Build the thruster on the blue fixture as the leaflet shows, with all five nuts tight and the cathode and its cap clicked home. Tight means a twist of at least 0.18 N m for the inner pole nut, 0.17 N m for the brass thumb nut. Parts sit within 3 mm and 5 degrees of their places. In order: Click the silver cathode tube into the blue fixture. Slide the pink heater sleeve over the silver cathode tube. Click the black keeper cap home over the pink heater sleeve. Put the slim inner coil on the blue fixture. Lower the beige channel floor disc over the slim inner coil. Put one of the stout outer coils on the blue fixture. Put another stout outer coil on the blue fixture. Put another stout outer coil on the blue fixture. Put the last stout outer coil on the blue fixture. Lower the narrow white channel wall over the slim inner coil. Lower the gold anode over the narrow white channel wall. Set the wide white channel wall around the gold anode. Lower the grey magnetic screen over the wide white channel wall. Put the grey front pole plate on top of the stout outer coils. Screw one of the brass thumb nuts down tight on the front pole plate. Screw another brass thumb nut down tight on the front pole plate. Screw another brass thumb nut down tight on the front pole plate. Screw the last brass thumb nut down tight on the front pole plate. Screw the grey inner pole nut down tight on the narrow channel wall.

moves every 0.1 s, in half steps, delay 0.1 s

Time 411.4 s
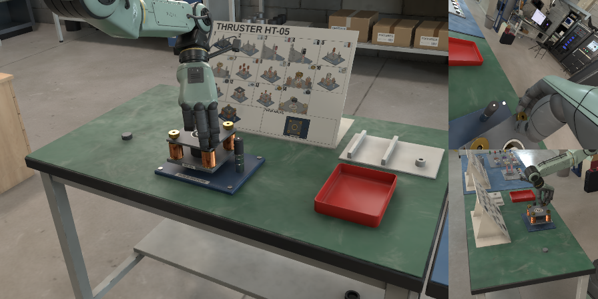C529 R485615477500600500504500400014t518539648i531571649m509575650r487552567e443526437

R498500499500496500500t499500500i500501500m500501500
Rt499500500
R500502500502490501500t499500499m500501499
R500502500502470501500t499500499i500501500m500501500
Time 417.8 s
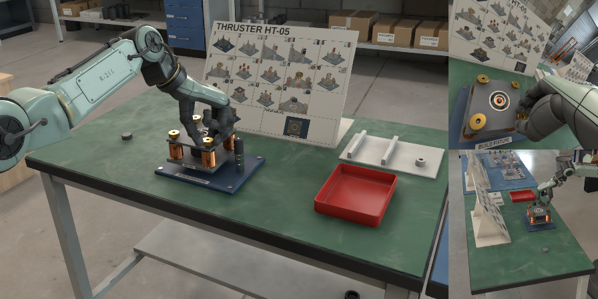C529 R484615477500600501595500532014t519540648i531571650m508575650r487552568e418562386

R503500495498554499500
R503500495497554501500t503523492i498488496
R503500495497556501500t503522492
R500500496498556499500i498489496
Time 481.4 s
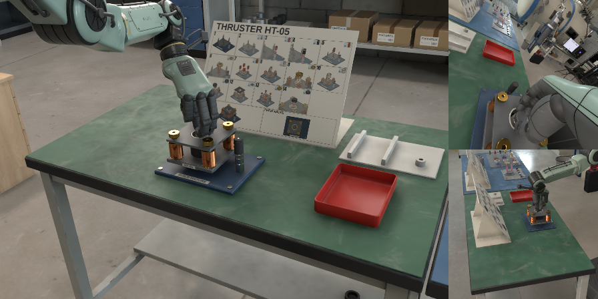C529 R481615493501600500538499407019t518538648i531575649m508577650r487552568e438534442

R500502500501530503500
hold
hold
Rt504525491i498488496m499486494
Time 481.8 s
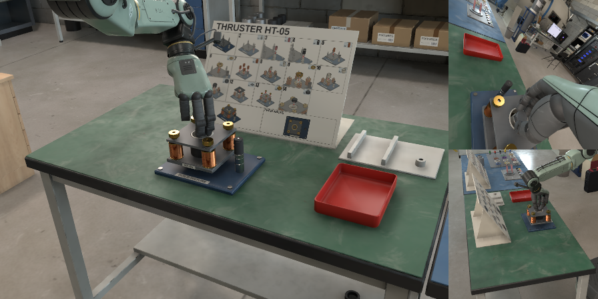C529 R481615493500600500525500403018t519538648i531575649m508576650r487552568e441528446

R500500500t501510497i499495498m500495498
R500500500500498500500t499500500i500501500m500501500
R500500500500494500500t500499500
R500502500500476500500i500501500m500501500
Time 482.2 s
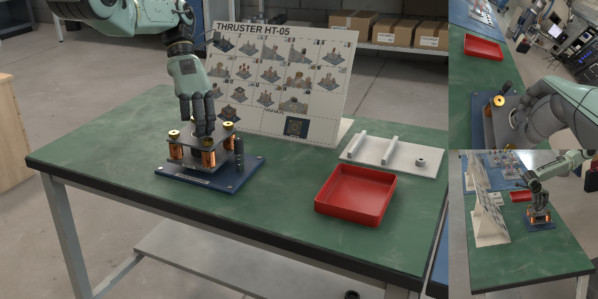C529 R481615493500600500527500404022t519536648i531577650m508578650r487552568e441529445

R498500499500458500500t500500499i500501500m500501500
R497500498500452500500t499498500i500502500m500502500
R498502499500444500500t499494500i500506500m500505500r500499503
R500502500501434498500t500494501i499506500r500497507
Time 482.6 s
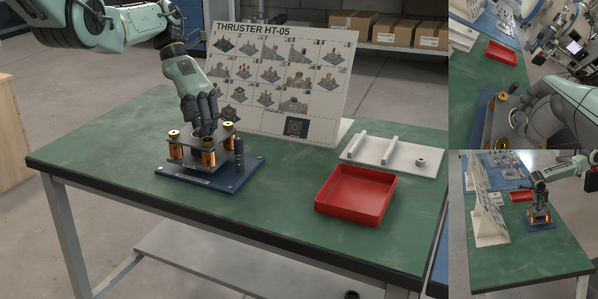C529 R480615493499600500560500420027t519534648i531579650m508580650r487552568e434541435

R499502497501430498500r500497508
R499502497501424498500t501499500i500501500m501502500r500498508
R498502499501420498500i500499500
R498502499501420498500r500500503
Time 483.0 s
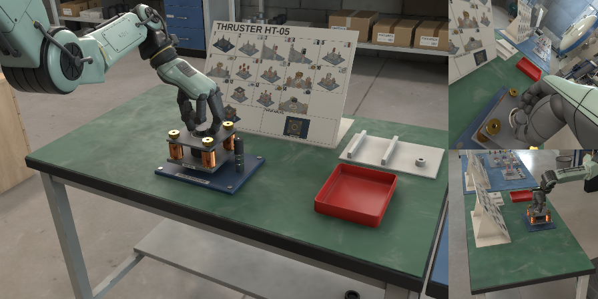C529 R480615493500600500594500465034t519530648i531583650m508584650r487548578e427554417

R499502497501420498500i500501500r500500502
R500500496500422500500t500501500i499500500m499499500
R499500497502426501500t500506499i500497500m499496499r500500499
R501502498503432499500t501512498i499494499m499494498r500500496
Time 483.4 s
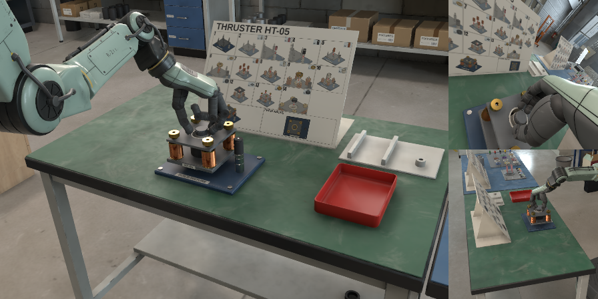C529 R480615492499600499597501523032t520532648i530583650m508583650r487548579e424560400

R501500498503436499500t501515497i500493499m500493498
R501500498503438499500t500494501i500502500m500502501r500500502
R503500499503442499500t499491502i501504501
R503500499502444501500t498490502i501505501m501504502
